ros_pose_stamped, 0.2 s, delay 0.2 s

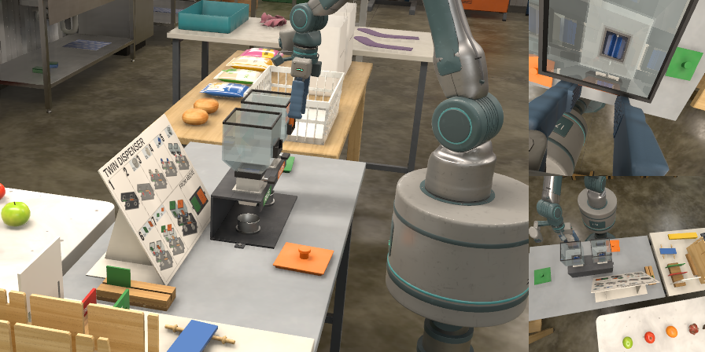R 489 -154 280, 4 0 -100, 17 -99 1, 53. Base. Camera -145 1697 888, 34 -86 -38, -92 -38 4
pose: {position: {x: 0.4893, y: -0.1536, z: 0.2803}, orientation: {x: 0.996, y: 0.084, z: 0.022, w: 0.001}}
gripper: {position: 0.0534}
base: {forward: 0.0000, left: 0.0000, turn_left: 0.000}

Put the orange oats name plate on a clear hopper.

pose: {position: {x: 0.4897, y: -0.1543, z: 0.2749}, orientation: {x: 0.996, y: 0.084, z: 0.019, w: 0.001}}
gripper: {position: 0.0441}
base: {forward: 0.0001, left: -0.0002, turn_left: 0.000}
